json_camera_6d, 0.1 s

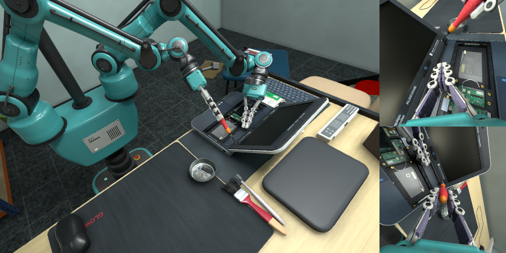R 97 -42 698, 54 84 12, -9 20 -98, 20. L 215 -8 772, -28 96 -9, -90 -23 36, 0. Camera 620, -11 -69 -71
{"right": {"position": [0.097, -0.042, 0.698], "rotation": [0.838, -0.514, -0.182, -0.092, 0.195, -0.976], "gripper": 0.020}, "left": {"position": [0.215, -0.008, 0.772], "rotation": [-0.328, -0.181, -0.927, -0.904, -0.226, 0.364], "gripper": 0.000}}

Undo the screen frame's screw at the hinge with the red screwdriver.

{"right": {"position": [0.097, -0.043, 0.697], "rotation": [0.836, -0.511, -0.199, -0.106, 0.206, -0.973], "gripper": 0.000}, "left": {"position": [0.215, -0.007, 0.774], "rotation": [-0.328, -0.175, -0.928, -0.903, -0.230, 0.362], "gripper": 0.000}}
